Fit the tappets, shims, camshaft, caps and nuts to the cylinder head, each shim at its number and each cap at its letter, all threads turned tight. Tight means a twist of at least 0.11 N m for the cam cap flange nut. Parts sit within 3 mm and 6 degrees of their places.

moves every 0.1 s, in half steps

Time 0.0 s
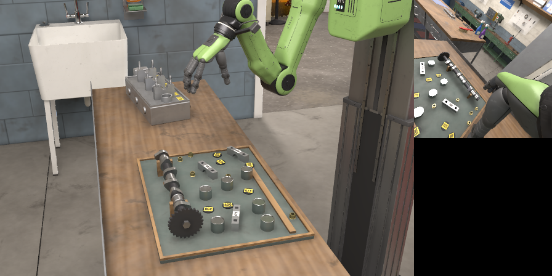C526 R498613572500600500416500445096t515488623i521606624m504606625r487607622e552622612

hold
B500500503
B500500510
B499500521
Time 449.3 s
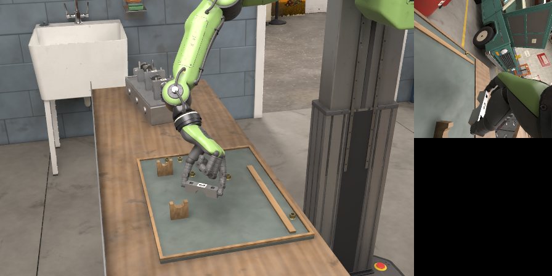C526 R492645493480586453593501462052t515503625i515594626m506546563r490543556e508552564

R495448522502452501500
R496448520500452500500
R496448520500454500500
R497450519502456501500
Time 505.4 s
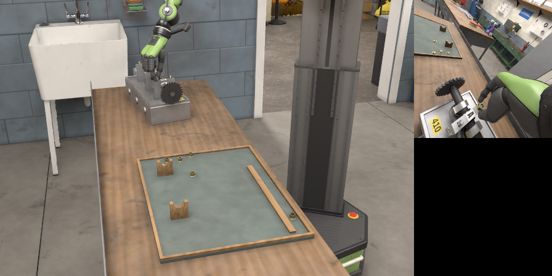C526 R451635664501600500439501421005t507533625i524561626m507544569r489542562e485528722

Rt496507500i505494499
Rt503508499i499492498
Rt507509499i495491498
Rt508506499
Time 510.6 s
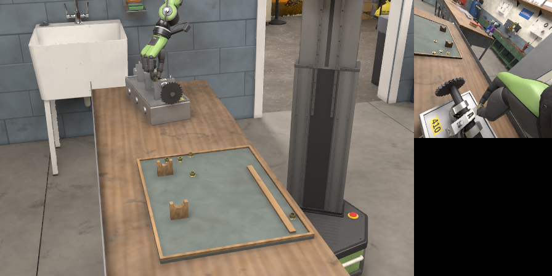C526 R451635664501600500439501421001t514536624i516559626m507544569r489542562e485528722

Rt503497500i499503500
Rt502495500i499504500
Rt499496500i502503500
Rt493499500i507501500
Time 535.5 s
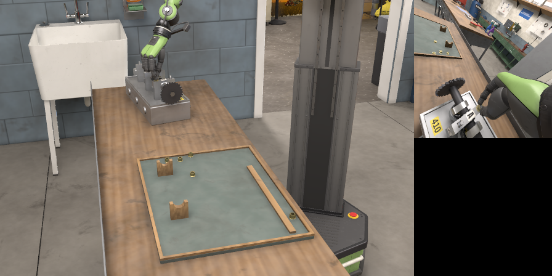C526 R451635664501600500439501421000t508539624i520556625m507544569r489542562e485528722

Rt510506498i497495498
hold
Rt503494501i498504501
Rt503492501i498507501
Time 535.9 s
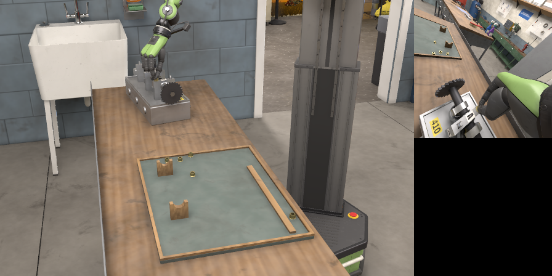C526 R451634663501600500439500421000t514541623i517554624m507544569r489542562e485528722

Rt503490501i498509501
Rt500491502i500508501
Rt494496501i505503501
Rt490501500i510499500
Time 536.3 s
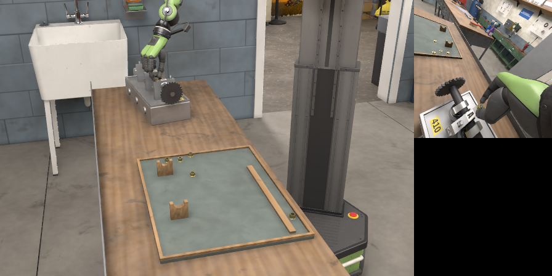C526 R451635664501600500439501421007t514532624i517563625m507544569r489542562e485528722

Rt489505500i511495500
Rt493506500i506494500
Rt500508500i501493499
Rt505509499i496491498
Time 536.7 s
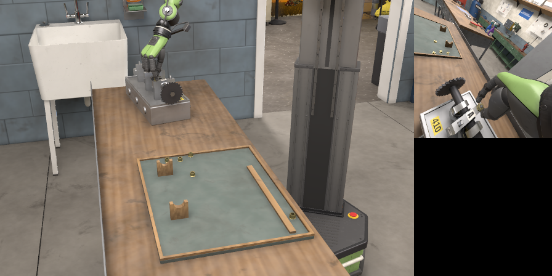C526 R451635664501600500439501421000t504537624i527557626m507544569r489542562e485528722

Rt507509499i495491498
Rt507505499i496495499
Rt507505499
Rt508505499
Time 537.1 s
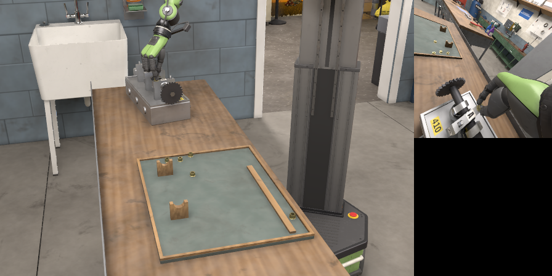C526 R451635664501600500439501421000t507539624i523555626m507544569r489542562e485528722

Ri497496498
Rt509505498i496496497
Rt510505498
Rt510506498i496495498
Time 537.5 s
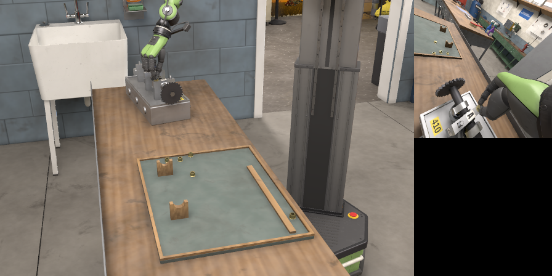C526 R451635663501600500439500421000t510539624i519555624m507544569r489542562e485528722

Rt509506498
hold
Rt503493501i498506501
Rt503490501i498509501
hold
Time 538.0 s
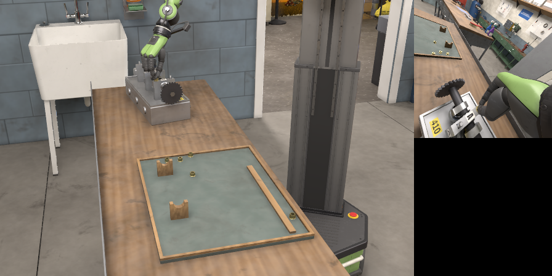C526 R451634663501600500439500421000t515539623i516557625m507544569r489542562e485528722

Rt497492502i503506501
Rt491499500i508500500
Rt488504500i511497500
Rt491506500i509495500
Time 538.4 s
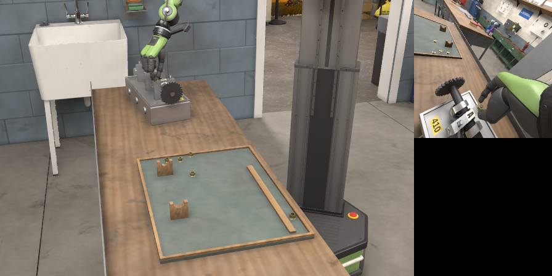C526 R451635664501600500439501421005t508533624i523561625m507544569r489542562e485528722

Rt497507500i503494500
Rt504508500i498492499
Rt507509499i495490498
Rt508505499i496494498
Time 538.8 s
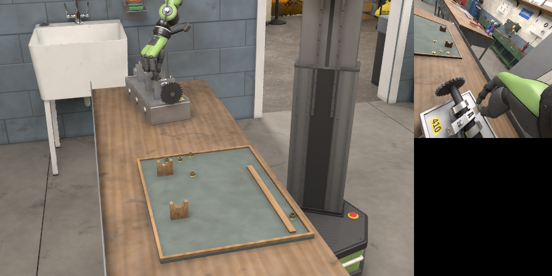C526 R451635664501600500439501421000t506539624i525555625m507544569r489542562e485528722

hold
Rt507505499i497495498
Rt508505499i497495498
Ri496495498
Rt509505498i496495498
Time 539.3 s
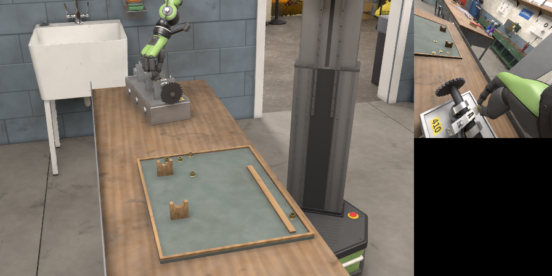C526 R451635664501600500439501421000t508539624i522556626m507544569r489542562e485528722

Rt510506498i496495498
hold
Rt509506498
Rt503494501i498505501
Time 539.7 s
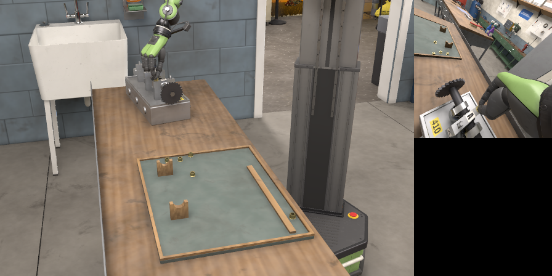C526 R451634663501600500439500421000t514542623i517554625m507544569r489542562e485528722

Rt503491501i498508501
Rt503490501i498510501
Rt499491501i501507500
Rt493497501i506502500
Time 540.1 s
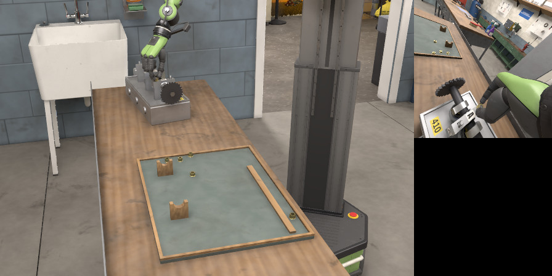C526 R451635664501600500439501421006t516532624i516563625m507544569r489542562e485528722

Rt489502500i510497500
Rt489505500i510495500
Rt494506500i505494500
Rt501508500i500493499
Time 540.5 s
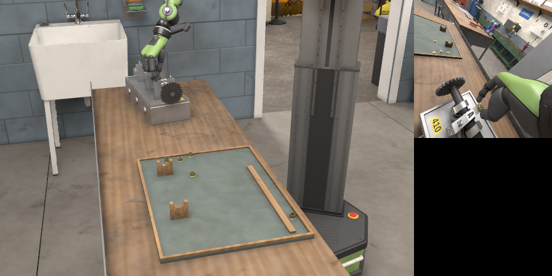C526 R451635664501600500439501421001t504535624i527559625m507544569r489542562e485528722

Rt506509499i496491498
Rt507509499i495491498
Rt507505500i497495499
Rt507505499i497495498
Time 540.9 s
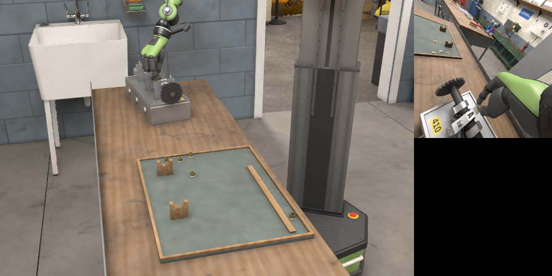C526 R451635664501600500439501421000t506540624i524555626m507544569r489542562e485528722

Rt508505499
Rt508505498i497496498
Rt509505498i497495498
Ri496495498
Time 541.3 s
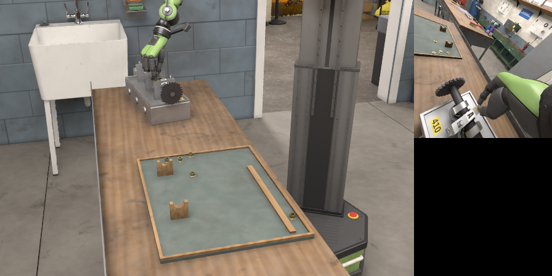C526 R451635664501600500439501421000t508539624i521556625m507544569r489542562e485528722

Rt509506498i496495498
Rt509506498
hold
Rt503499500i500499499
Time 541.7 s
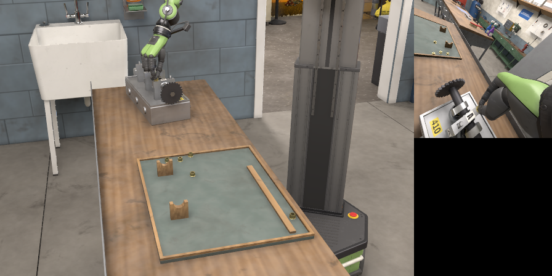C526 R451634663501600500439500421000t513541623i517554624m507544569r489542562e485528722

Rt502493501i499506500
Rt502490501i499510501
Rt502490502
hold
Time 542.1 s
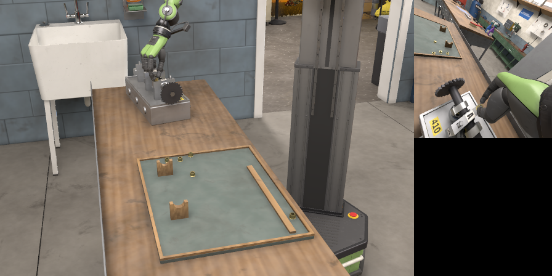C526 R451635663501600500439501421002t515536623i516562625m507544569r489542562e485528722

hold
hold
Rt500501500
Rt499500500i499500500m500500502r500499502
Rt499499500m500499504r501498504
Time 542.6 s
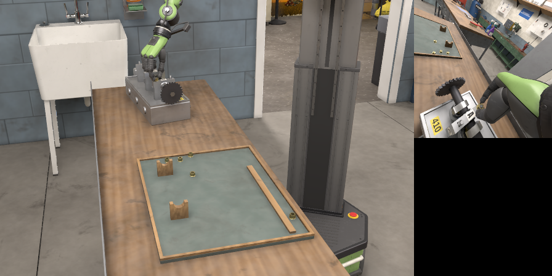C526 R451635664501600500439501421008t515532624i516564625m507544570r489542563e485528722

hold
R500494500t500499500m500500502
R500482500i500499500m500501502e500482500
R501468498e500468500
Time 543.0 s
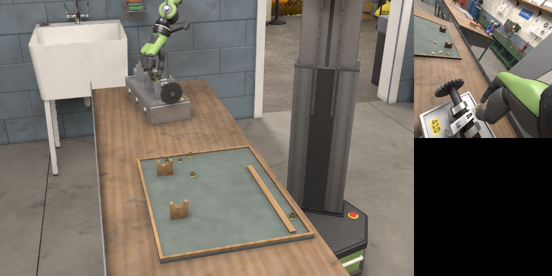C526 R451633664501600500439501421008t515530624i515564625m507544574r490540566e485526722

R503464500e500464500
R502470501e500470500
hold
hold
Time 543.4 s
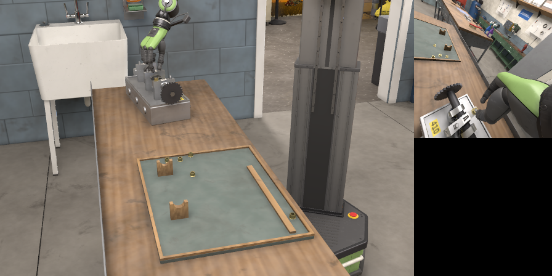C526 R451628664501600500439501421008t515530624i515563625m507544575r490540566e485521722

hold
hold
hold
R516494487498504511500t500497500i499503500
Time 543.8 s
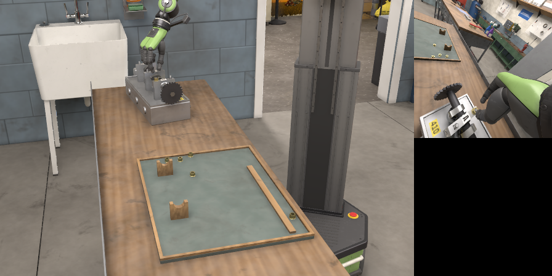C526 R451628664501600500439500421008t515530624i515563625m507544575r490540566e485521722

R534486476495506522500
R542476473495508527500i500503500
R542468478496510526500
R536470486497510521500i500501500
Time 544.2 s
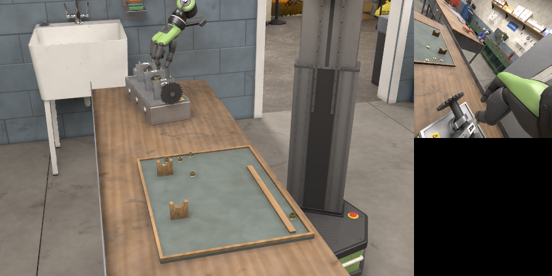C526 R458624659484599497436488425013t515528624i515566625m507544575r490540566e485522725

R526476491497506516500
R512486495499504510500
R504496498500502503500
hold
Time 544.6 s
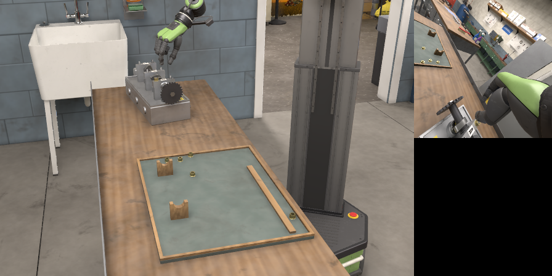C526 R461620658477597497434482427013t515528624i515566625m507544575r490540566e485523727

hold
B501500501
B508500507
B521500519
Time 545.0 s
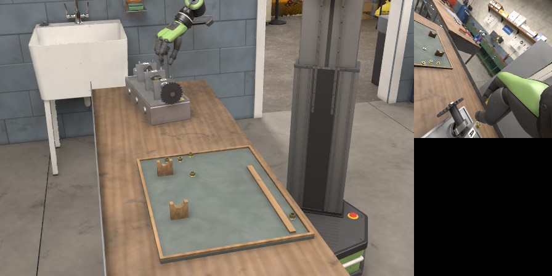C526 R462620655477597496435482426013t515528624i515566625m507544575r490540566e485523725

B536501533
R497504485 B549502545
R499504483 B557503551
R502502489 B559503552
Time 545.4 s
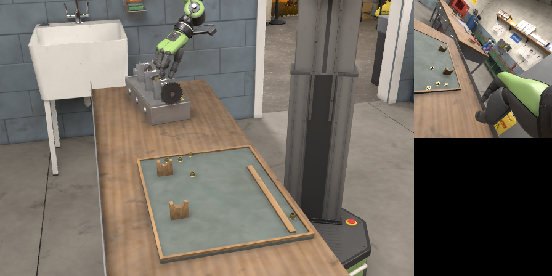C526 R466620613478597494445482418013t515528624i515566625m507544575r490540566e480523691

B558503550
B552502545
B541502536
B527501524
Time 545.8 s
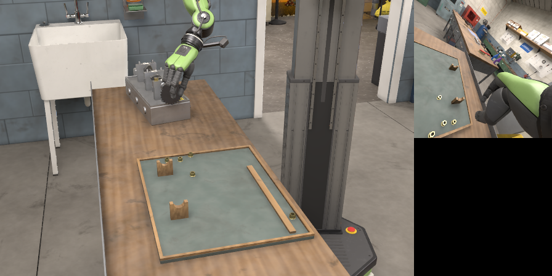C526 R476620575478597492456483412013t515528624i515566625m507544575r490540566e480522651

R499498507 B513500510
hold
hold
hold
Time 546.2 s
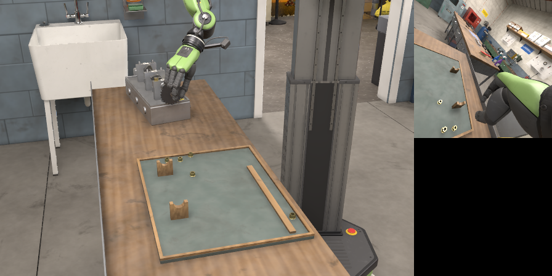C526 R476620574478597491457482412013t515528624i515566625m507544575r490540566e480522646

hold
R501502493
hold
hold
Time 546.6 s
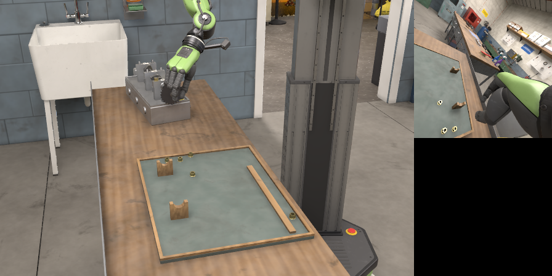C526 R476620573478597491457482412013t515528624i515566625m507544575r490540566e480523646

hold
hold
hold
R500502497
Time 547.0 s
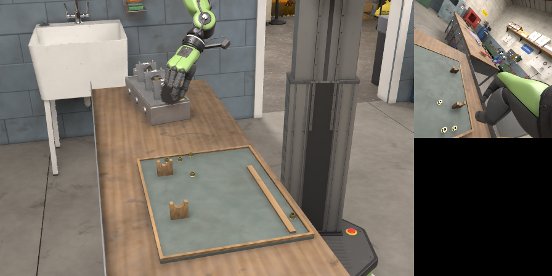C526 R476620573478597491457482412013t515528624i515566625m507544575r490540566e480523646

R501510498e500510500
R502522501e500524500
R502536501e500536500
R500546500e501540496
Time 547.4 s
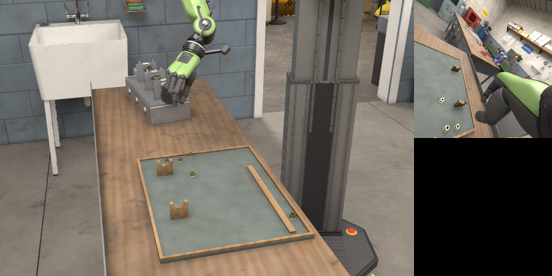C526 R476625573478597491457482412013t515528624i515566625m507544575r490540566e480527647

R500556497e501540490
R500556497e502538489
R501554498e502540491
R501550498e501544498
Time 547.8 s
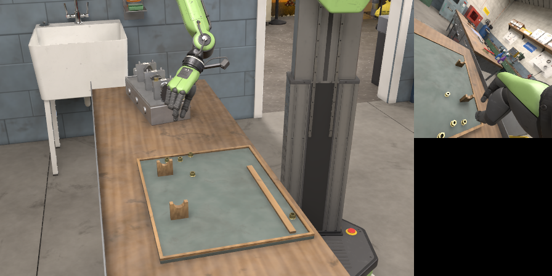C526 R476637574479598492457484411013t515528624i515566625m507544575r490540566e480536645

R501550498e501544498
R503548497e500546500
R501550496e500544500
R500552497e500544500
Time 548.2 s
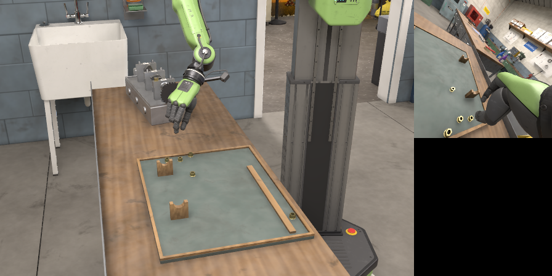C526 R476647573479598492457484411013t515528624i515566625m507544575r490540566e481546645

R501552498e500546500
R503550497e500546500
R503550497e500544500
R501548498e500546503
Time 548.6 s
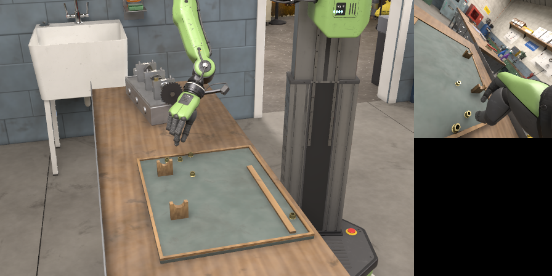C526 R476657574479598492457484411013t515528624i515566625m507544575r490540566e481556645

R501542498e499552510
R501532498e500546513
R501516498e499524507
hold
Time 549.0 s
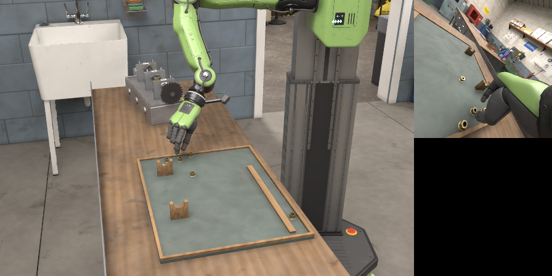C526 R476662573478597491457482412013t515528624i515566625m507544575r490540566e480565646

hold
hold
hold
R498508499502496494500
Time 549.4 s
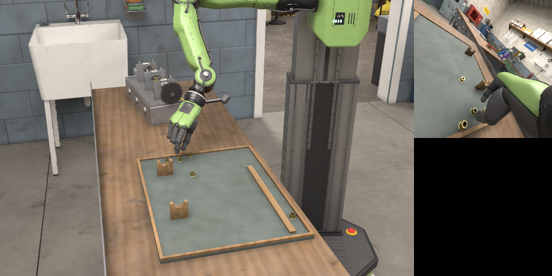C526 R476662573479597491457482412013t515528624i515566625m507544575r490540566e480565646

R498516499503494487500
R497520500505492485500
R497518500505492485500
R496514499505494485500
